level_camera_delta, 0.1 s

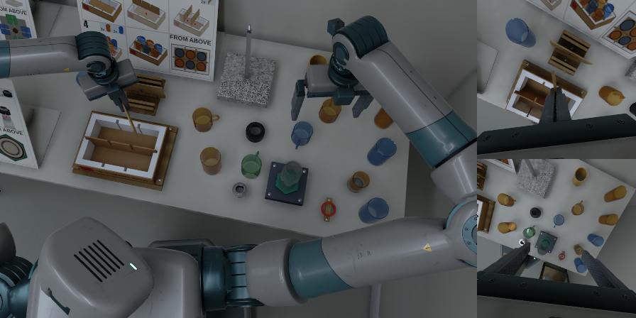R 202 821 391, 0 100 0, 100 0 6, 128. L -306 1010 500, 0 100 1, 91 0 42, 3. Base. Camera 1150, 1 95 32, 100 -1 0

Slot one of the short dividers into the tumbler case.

R500500500500500500500 L505500472499522500497 B500500500
